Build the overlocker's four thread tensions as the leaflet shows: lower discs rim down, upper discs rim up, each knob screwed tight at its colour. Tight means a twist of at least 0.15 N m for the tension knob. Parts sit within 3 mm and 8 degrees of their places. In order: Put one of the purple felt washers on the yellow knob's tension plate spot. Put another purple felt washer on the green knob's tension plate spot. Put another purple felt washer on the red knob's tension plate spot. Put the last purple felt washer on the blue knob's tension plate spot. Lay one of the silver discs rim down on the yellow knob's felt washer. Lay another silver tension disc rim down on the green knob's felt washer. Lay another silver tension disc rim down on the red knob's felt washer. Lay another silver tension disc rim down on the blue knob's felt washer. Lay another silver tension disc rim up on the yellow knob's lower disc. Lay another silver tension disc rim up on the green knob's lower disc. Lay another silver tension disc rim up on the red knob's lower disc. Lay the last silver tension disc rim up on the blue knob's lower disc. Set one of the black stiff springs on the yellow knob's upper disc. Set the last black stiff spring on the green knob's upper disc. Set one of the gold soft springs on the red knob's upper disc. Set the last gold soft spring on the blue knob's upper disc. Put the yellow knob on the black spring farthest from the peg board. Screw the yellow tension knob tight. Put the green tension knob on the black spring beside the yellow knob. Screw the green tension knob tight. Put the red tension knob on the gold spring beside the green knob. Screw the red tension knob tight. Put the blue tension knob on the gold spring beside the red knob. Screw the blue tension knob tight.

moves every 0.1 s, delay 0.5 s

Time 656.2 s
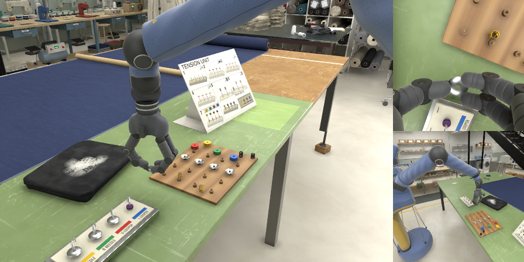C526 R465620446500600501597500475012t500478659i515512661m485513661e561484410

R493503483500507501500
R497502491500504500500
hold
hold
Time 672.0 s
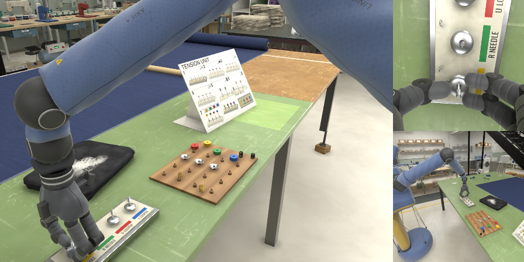C526 R432631382500600500586500449015t500479658i515517660m485516660e526487397

Rt500496500
Ri500504500
Rt500501499
hold
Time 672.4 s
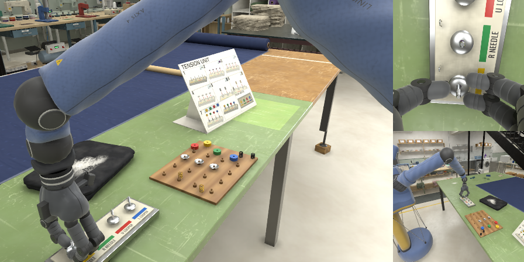C526 R432631382500600500586500449020t500477659i515519660m485518660e526487397

hold
R500496499t500501500
R500491499
R502483500
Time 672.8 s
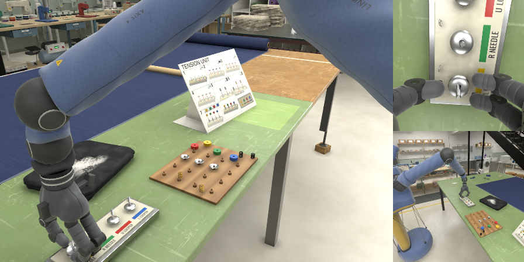C526 R432632382500600500586500450034t500470659i515527660m485527660e526487397

R505473503501502500500e510492501
R511469511501504500500
R522478523500505500500
R532489534500505499500
R536497540500505499500
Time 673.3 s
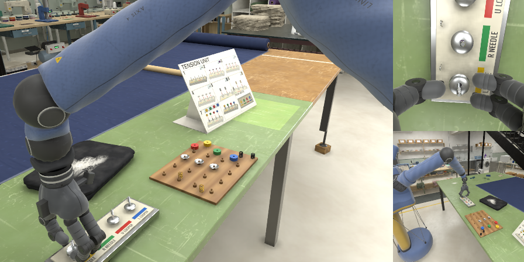C526 R432630382500600499586500450034t500471658i515527660m485527660e527486397

R536498540500506500500e535509519
R536498539500506500500e536510518
R536498539500506499500e533509515
R535498539501506499500e532510514
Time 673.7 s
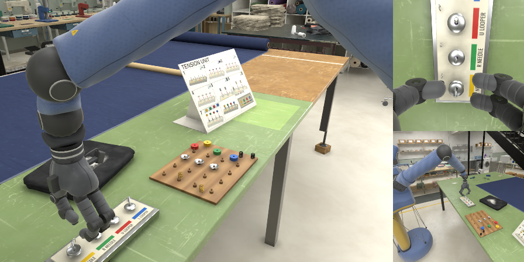C526 R439620390499600500583501445033t500471658i515527660m485527660e536482399

R535498539501507499500e531510513
R536499539501507500500
R536499539501507500500
R536499539501507499500
